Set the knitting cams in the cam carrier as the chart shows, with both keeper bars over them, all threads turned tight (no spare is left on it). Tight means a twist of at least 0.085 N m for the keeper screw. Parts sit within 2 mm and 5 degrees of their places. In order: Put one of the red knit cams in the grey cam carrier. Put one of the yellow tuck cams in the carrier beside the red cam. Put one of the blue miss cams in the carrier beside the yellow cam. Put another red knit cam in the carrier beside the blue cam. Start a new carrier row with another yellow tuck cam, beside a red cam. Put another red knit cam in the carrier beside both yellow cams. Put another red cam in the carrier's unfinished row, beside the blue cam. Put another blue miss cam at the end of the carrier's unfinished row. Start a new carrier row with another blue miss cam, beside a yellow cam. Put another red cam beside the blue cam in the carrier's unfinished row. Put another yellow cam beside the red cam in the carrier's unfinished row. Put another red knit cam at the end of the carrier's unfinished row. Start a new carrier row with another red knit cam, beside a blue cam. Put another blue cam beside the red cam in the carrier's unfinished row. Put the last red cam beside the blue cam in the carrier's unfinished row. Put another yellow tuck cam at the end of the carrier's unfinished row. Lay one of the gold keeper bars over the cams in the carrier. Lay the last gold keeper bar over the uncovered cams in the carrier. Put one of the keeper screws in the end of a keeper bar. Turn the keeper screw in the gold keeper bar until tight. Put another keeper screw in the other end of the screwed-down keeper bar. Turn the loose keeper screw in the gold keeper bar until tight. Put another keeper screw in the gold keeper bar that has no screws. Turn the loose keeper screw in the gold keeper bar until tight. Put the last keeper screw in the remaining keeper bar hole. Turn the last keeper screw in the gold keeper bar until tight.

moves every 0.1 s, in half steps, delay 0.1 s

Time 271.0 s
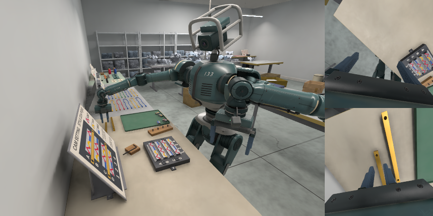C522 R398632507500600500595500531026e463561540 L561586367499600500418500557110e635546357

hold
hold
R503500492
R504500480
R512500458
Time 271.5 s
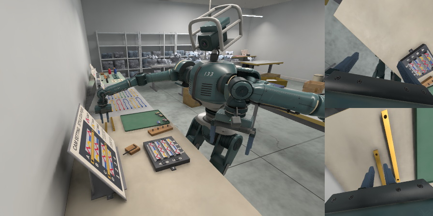C522 R398632506500600500595500531026e463561540 L561586367499600500418500557110e635546357

R520502439
R521516437
R516530453
R509534473
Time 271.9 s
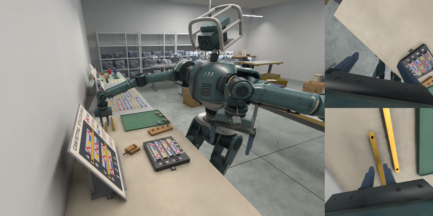C522 R402634494500600501595500531026e463562536 L561586367499600500418500557110e635546357

R503526491
R501514498
hold
R500500500
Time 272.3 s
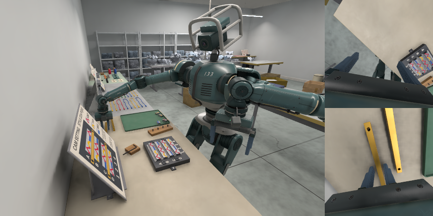C522 R403639492500600501595500531026e463564533 L561586367499600500418500557110e635546357

R500500500498500499481
hold
hold
hold
hold
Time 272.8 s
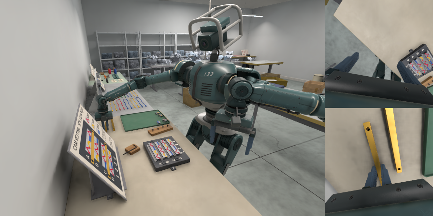C522 R403639492500600500595500531013e463565533 L561586367499600500418500557110e635546357

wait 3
R500500500500500500510
R500500500500500500508
hold
hold
